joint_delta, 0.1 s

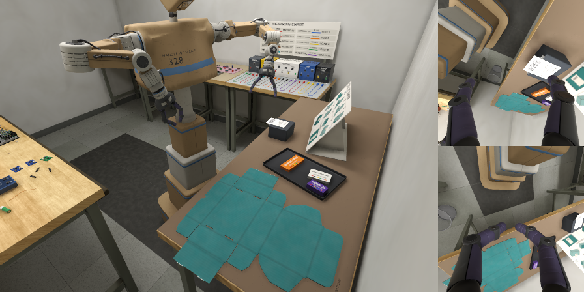R joints 100 52 -105 132 -61 3 80, 290 -202 238, 0 34 -94, 0 94 34, 15, tips 0 -16 146, 0 15 147. L joints 22 90 -32 123 -61 9 -16, 286 377 216, 16 -40 -90, 76 63 -14, 126, tips 0 75 146, 0 -74 147. Torso joints 669. Base. Camera 1163 -625 719, -67 50 -55, 62 78 -5

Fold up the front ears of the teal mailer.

R502500501501499502501501t500500500i500500500 L689420326517491490699500 T499 B500500500
